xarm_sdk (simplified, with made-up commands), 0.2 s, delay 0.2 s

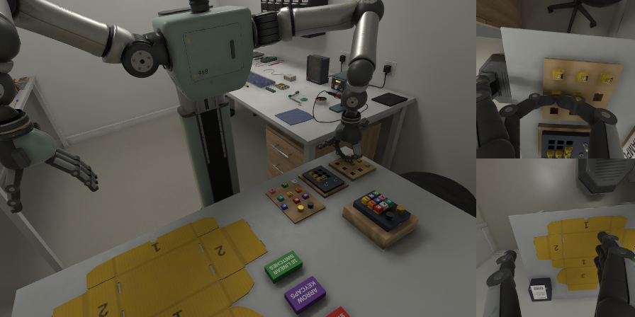R 420 -525 263, 0 0 -100, 0 100 0, 126, tips 0 -75 145, 23 74 147, 0 74 147, -23 74 147. L 445 316 18, 1 -1 -100, 100 2 1, 0, tips 0 10 129, 23 -100 132, 0 -8 130, -23 -101 131. Base. Camera 998 -339 603, -76 33 -56, 46 88 -10
right.set_servo_cartesian([420.1, -524.7, 262.7, 180.0, 0.0, -180.0])
right.set_gripper_position(850)
right.move_thumb(0.0, -75.3, 145.1)
right.move_index(23.0, 73.6, 146.7)
right.move_middle(0.0, 73.6, 146.7)
right.move_ring(-23.0, 73.6, 146.7)
left.set_servo_cartesian([445.0, 315.9, 18.2, 179.7, 0.4, 91.0])
left.set_gripper_position(1)
left.move_thumb(0.0, 10.2, 128.6)
left.move_index(23.0, -99.5, 131.7)
left.move_middle(0.0, -7.6, 130.4)
left.move_ring(-23.0, -100.9, 130.8)
base.move(0.0, 0.0, 0.0)

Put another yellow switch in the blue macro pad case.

right.set_servo_cartesian([420.3, -524.6, 262.8, 180.0, 0.0, -179.9])
left.set_servo_cartesian([445.3, 316.0, 34.4, 179.7, 0.4, 91.0])
left.set_gripper_position(0)
left.move_thumb(0.0, 6.2, 126.7)
left.move_index(23.0, -91.7, 137.7)
left.move_middle(0.0, -1.4, 127.4)
left.move_ring(-23.0, -93.2, 137.0)
